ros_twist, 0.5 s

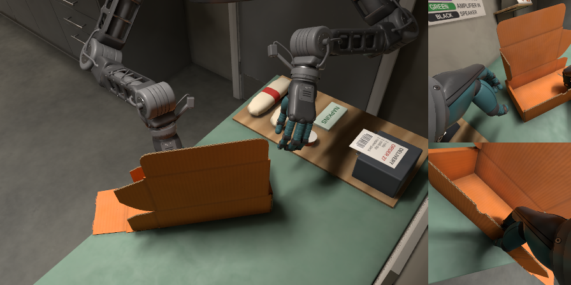R 528 -204 847, -21 -6 -97, 95 23 -22, 0, tips 17 38 124, 22 51 125, 5 49 123, -12 46 120. L 535 52 964, 11 -35 -93, -99 -1 -11, 40, tips 15 -19 124, 21 -74 126, 4 -74 125, -12 -75 122. Base. Camera 1120 -81 1608, -67 -3 -74, 5 100 -8

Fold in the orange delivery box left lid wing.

right_twist: {linear: {x: -0.098, y: 0.130, z: -0.002}, angular: {x: 0.00, y: 0.00, z: -0.16}}
right_gripper: {position: 0.000}
right_thumb: {thumb_x: 0.000, thumb_y: 0.000, thumb_z: 0.000}
right_index: {index_x: 0.001, index_y: -0.003, index_z: 0.000}
right_middle: {middle_x: 0.000, middle_y: -0.003, middle_z: -0.001}
right_ring: {ring_x: 0.000, ring_y: 0.000, ring_z: 0.000}
left_twist: {linear: {x: -0.162, y: 0.061, z: -0.022}, angular: {x: 0.64, y: -0.10, z: -0.19}}
left_gripper: {position: 0.040}
left_thumb: {thumb_x: 0.000, thumb_y: 0.000, thumb_z: 0.000}
left_index: {index_x: 0.000, index_y: 0.000, index_z: 0.000}
left_middle: {middle_x: 0.000, middle_y: 0.000, middle_z: 0.000}
left_ring: {ring_x: 0.000, ring_y: 0.000, ring_z: 0.000}
cmd_vel: {linear: {x: 0.000, y: 0.000}, angular: {z: 0.000}}
